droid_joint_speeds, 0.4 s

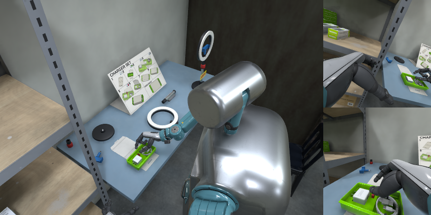R joints 25 56 -70 109 -46 -35 148, 449 -178 61, 43 61 -67, 90 -29 31, 8, tips 15 30 124, 16 62 125, 7 45 64. L joints -15 40 -10 123 62 -29 40, 372 151 126, 9 -87 -49, -99 -12 1, 96, tips 15 12 123, 21 -106 124, 4 -106 125. Torso joints 405. Base. Camera 71 495 1037, 26 -70 -67, -94 -33 -1

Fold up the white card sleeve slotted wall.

[0.01, 0.04, 0.01, 0.07, 0.08, -0.02, -0.06, 0.91, 0.000, 0.000, 0.000, -0.003, 0.000, 0.000, 0.000, -0.001, 0.010, 0.00, 0.00, 0.00, 0.00, 0.00, 0.00, 0.00, 0.00, 0.000, 0.000, 0.000, 0.000, 0.000, 0.000, 0.000, 0.000, 0.000, 0.000, 0.000, 0.000, 0.000]
